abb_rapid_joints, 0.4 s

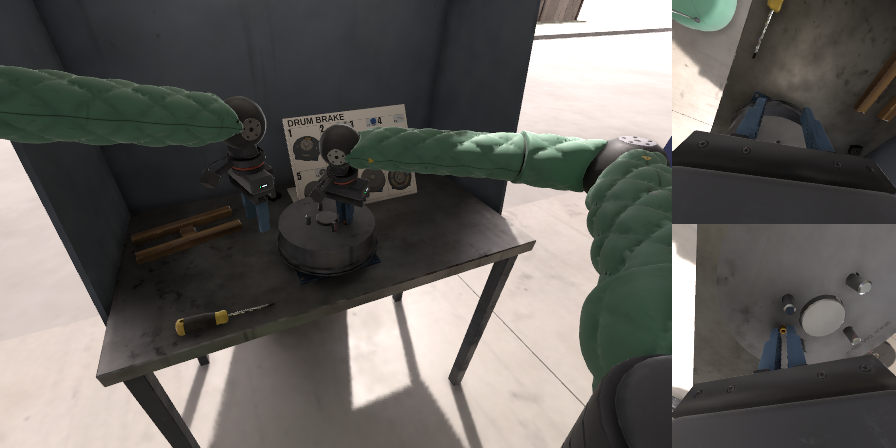R joints 84 65 -86 115 -104 92 -73, 710 -390 935, 10 -15 -98, 83 56 0, 9. L joints 109 10 -109 96 108 -73 0, 715 -171 1002, 0 0 -100, 99 17 0, 50. Torso joints 630. Base. Head -29 36. Camera 141 -48 1404, 71 -39 -59, -48 -88 0
T_ROB_R: MoveAbsJ [84.0,64.8,-86.4,115.5,-103.6,92.3,-73.4], vmax, fine, tool0;
T_ROB_R: g_MoveTo 9.3;
T_ROB_L: MoveAbsJ [109.3,10.1,-108.8,95.5,107.7,-73.4,-0.3], vmax, fine, tool0;
T_ROB_L: g_MoveTo 49.8;
Set_torso [629.5];
Set_base [0.0,0.0,0.0];
Set_head [-28.7,35.8];

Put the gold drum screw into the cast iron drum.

T_ROB_R: MoveAbsJ [83.3,62.1,-85.0,111.3,-97.5,99.9,-22.6], vmax, fine, tool0;
T_ROB_R: g_MoveTo 0.0;
T_ROB_L: MoveAbsJ [109.4,10.1,-108.8,95.7,107.7,-73.4,-0.2], vmax, fine, tool0;
Set_head [-28.6,35.8];
